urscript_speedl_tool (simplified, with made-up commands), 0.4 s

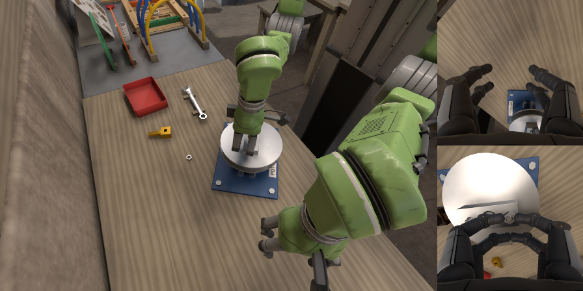R 71 482 360, 0 100 0, -25 0 -97, 13, tips 19 -15 130, 18 14 131, -18 6 130, -18 -6 130. L 135 441 91, 0 100 0, -98 0 17, 62, tips 18 39 147, 18 -39 146, -18 -39 146, -18 39 146. Base. Camera 1416, 0 80 60, 100 0 0

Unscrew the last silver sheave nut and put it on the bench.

right: speedl(in_tool([0.005, 0.021, 0.000, 0.01, 0.00, -1.30]), a=5)
right: rq_move(255)
right: set_thumb([0.000, 0.005, -0.006])
right: set_index([0.000, -0.010, -0.010])
right: set_middle([0.000, -0.014, -0.010])
right: set_ring([0.000, 0.017, -0.011])
left: speedl(in_tool([0.000, 0.000, 0.000, 0.00, 0.00, 0.00]), a=5)
left: rq_move(130)
left: set_thumb([0.000, 0.000, 0.000])
left: set_index([0.000, 0.000, 0.000])
left: set_middle([0.000, 0.000, 0.000])
left: set_ring([0.000, 0.000, 0.000])
set_base([0.000, 0.000, 0.000])
